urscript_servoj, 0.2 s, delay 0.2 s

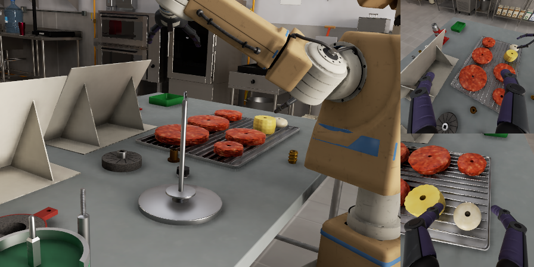R joints 101 47 -121 74 -19 10 -172, 636 -329 936, 65 37 -66, 50 -87 0, 94, tips 0 -55 146, 0 55 146. L joints 130 41 -109 79 -46 21 -164, 601 227 1197, 62 -49 -61, -62 -78 0, 126, tips 0 75 146, 0 -74 147. Torso joints 468. Base. Camera -446 905 1267, 76 -58 -27, -59 -80 6
servoj([1.7669, 0.8239, -2.1136, 1.2847, -0.3229, 0.1813, -3.0042]) # right
rq_move(65) # right
set_thumb([0.000, -0.055, 0.146]) # right
set_index([0.000, 0.055, 0.146]) # right
servoj([2.2625, 0.7149, -1.8956, 1.3739, -0.8053, 0.3737, -2.8631]) # left
rq_move(0) # left
set_thumb([0.000, 0.075, 0.146]) # left
set_index([0.000, -0.074, 0.147]) # left
set_torso([0.468])
set_base([0.000, 0.000, 0.0000])

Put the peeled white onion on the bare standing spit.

servoj([1.7469, 0.8198, -2.1177, 1.2730, -0.3045, 0.1819, -3.0070]) # right
set_thumb([0.000, -0.056, 0.146]) # right
set_base([0.000, 0.000, -0.0001])
